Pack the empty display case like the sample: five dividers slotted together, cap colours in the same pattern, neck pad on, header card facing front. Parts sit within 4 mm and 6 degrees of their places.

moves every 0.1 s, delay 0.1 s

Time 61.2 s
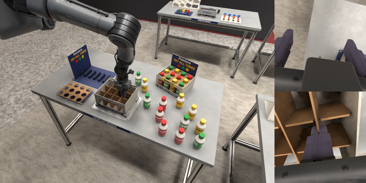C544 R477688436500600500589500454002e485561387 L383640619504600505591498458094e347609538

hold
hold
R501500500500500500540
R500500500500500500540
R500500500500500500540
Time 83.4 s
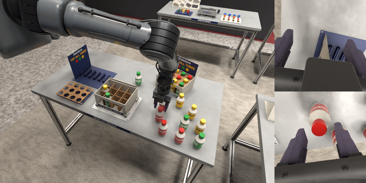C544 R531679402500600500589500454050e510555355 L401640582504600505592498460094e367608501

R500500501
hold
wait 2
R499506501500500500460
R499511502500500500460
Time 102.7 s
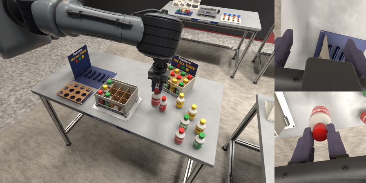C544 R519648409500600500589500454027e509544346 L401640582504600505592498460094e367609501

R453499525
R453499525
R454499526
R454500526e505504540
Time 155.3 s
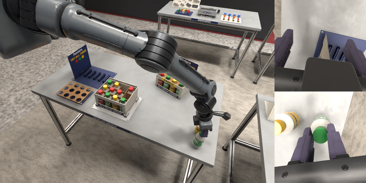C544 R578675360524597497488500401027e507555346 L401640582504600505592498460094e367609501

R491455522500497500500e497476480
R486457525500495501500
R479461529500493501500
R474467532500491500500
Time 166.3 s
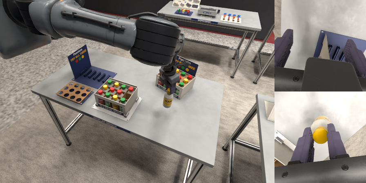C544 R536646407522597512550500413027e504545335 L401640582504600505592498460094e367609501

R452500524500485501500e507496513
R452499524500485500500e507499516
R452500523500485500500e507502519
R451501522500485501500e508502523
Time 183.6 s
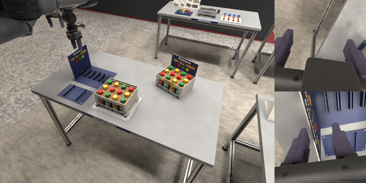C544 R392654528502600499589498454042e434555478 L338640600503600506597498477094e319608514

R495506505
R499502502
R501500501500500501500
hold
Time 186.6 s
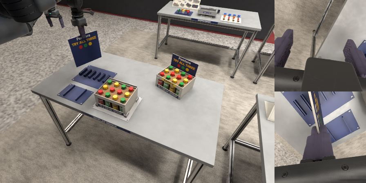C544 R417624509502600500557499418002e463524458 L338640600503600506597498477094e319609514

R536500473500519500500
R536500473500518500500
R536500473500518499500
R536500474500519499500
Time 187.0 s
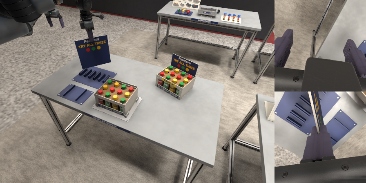C544 R432624496502600500531500405002e475525442 L338640600503600506597498477094e319609514

R536501474500519500500e520501463
R536501473500519500500e517500463
R536500473500519499500
R536500474500518499500
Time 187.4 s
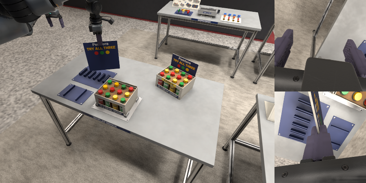C544 R447624484502600500502500400002e482526425 L338640600504600506597498477094e319608514

R536501474500518500500
R536502473500519500500
R536503473500519499500
R533504475500517499500
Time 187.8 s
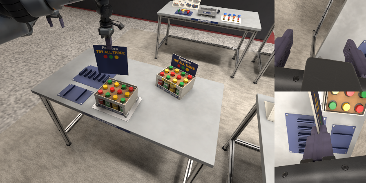C544 R463625471502600499473500404002e486529406 L338640600503600506597498477094e319608514

R529506479500515499500e502505473
R521509485499511500500e501502483
R513510491500506500500e500504492
R506506496500503499500e501504495
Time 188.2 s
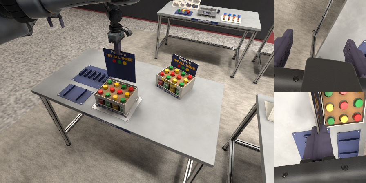C544 R474628463503600498455500411002e486531397 L338640600503600506597498477094e319608514

Re500502500
hold
hold
R499501499
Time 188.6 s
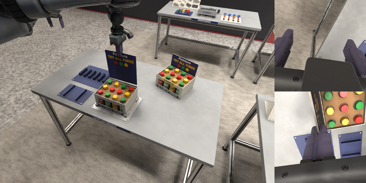C544 R475629462504600498453500412002e486532397 L338640600503600506597498477094e319608514

R498503498
R499506498
R500508500
R501505502
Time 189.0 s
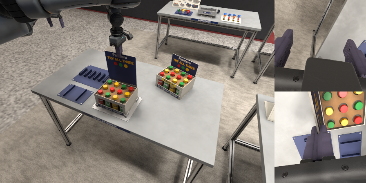C544 R474631461503600498453500412002e487533397 L338640600503600506597498477094e319608514

R501503503
R501504502
R500505501
R499503501
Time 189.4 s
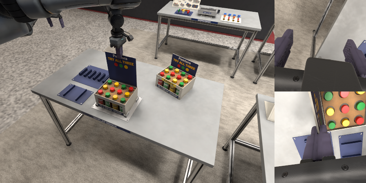C544 R474633462503600498453500412002e487533399 L338640600503600506597498477094e319608514

R498502501
R498503501
R499505501
R502506499501500501500
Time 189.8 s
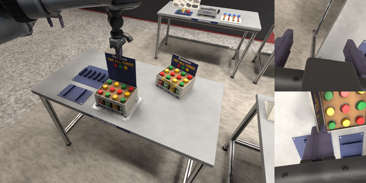C544 R474635462503600498453500412002e487534400 L338640600503600506597498477094e319608514

R504505498501500502500
R503503498
hold
hold
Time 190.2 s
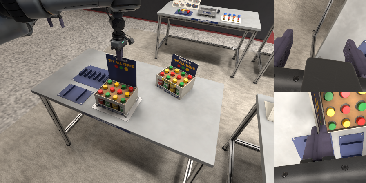C544 R475636462502600499453500412002e487535398 L338640600503600506597498477094e319608514

hold
R501507499501500501500
R503514498501500502500
R502522498
R500528499e501515505
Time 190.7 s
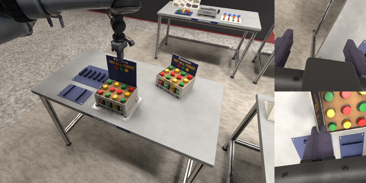C544 R476640461500600500453500412002e487537398 L338640600503600506597498477094e319608514

R500533500
R500534500
R500529500
R500522500
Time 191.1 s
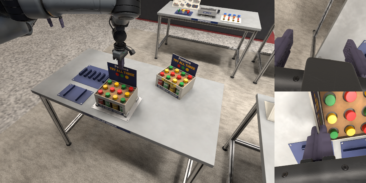C544 R475655461500600500453500412002e487544402 L338640600503600506597498477094e319608514

R500514500
R500507500
R500503500
R500501500
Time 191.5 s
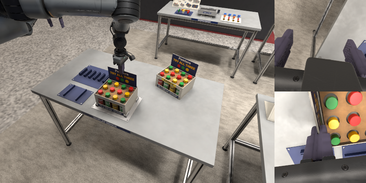C544 R475660461500600500453500412002e487546403 L338640600503600506597498477094e319608514

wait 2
R500500500500500500540
R500500500500500500540
R500500500500500500540
R500499500500500500540
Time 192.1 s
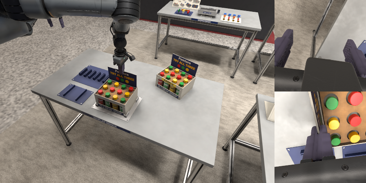C544 R475660461500600500453500412011e487546403 L338640600503600506597498477094e319608514

R500499500500500500532
R500500500
hold
hold
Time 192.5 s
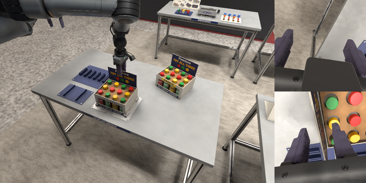C544 R475660461500600500453500412042e487546403 L338640600503600506597498477094e319608514

R500494500
R500483500
R498473498
R494466494
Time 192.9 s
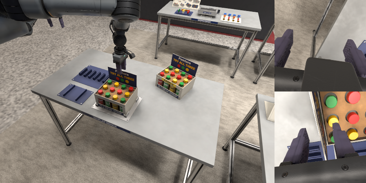C544 R475653461500600500453500412043e487544400 L338640600503600506597498477094e319608514

R486469487e500487483 Le500501500
R476480479
R469489473
R468491471
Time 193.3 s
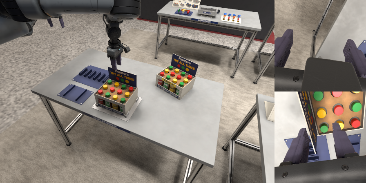C544 R465643453500600500453500412043e486540391 L338640600503600506597498477094e319608514

R471492474
R477493479
R484496486
R493498494
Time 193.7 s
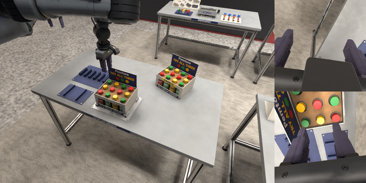C544 R454640444500600500453500412043e485541385 L338640600503600506597498477094e319608514

hold
hold
hold
hold
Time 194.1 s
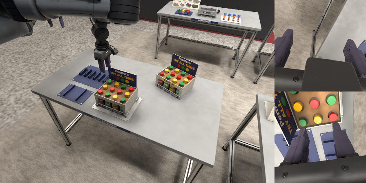C544 R454640444500600500453500412043e485541385 L338640600503600506597498477094e319608514

hold
hold
hold
hold
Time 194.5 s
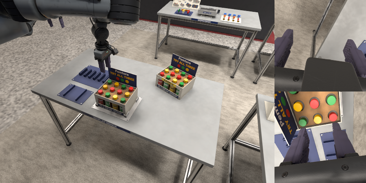C544 R454640444500600500453500412043e485541385 L338640600503600506597498477094e319608514

hold
hold
hold
hold
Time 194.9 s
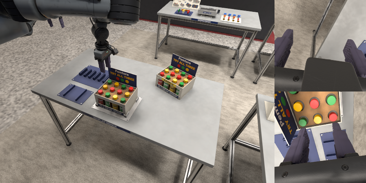C544 R454640444500600500453500412043e485541385 L338640600503600506597498477094e319608514

done
